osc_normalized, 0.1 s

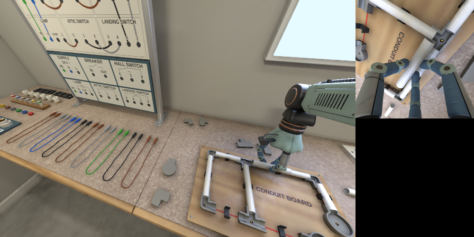R 361 -77 69, -27 3 -96, 95 -16 -27, 22, tips 0 -21 146, 15 10 145, -14 10 145. Base. Camera 87 224 483, 75 12 -65, 16 -99 0

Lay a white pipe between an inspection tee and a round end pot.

[-0.163, 0.013, 0.001, 0.005, 0.057, 0.011, 0.90, 0.000, 0.000, 0.000, 0.000, 0.000, 0.000, 0.000, 0.000, 0.000, 0.000, 0.000, 0.000]
